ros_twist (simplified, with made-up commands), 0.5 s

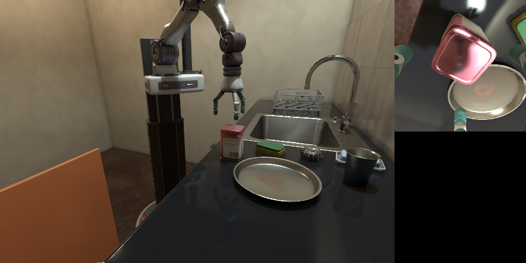R 433 152 169, 1 0 -100, 70 72 1, 103, tips 0 -58 123, 50 29 123, -50 29 123. Camera 1025 -186 328, -89 31 -32, 34 94 -3

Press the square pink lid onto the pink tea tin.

twist: {linear: {x: -0.039, y: -0.016, z: 0.053}, angular: {x: 0.00, y: 0.00, z: 0.00}}
gripper: {position: 0.103}
thumb: {thumb_x: 0.000, thumb_y: 0.000, thumb_z: 0.000}
index: {index_x: 0.000, index_y: 0.000, index_z: 0.000}
middle: {middle_x: 0.000, middle_y: 0.000, middle_z: 0.000}
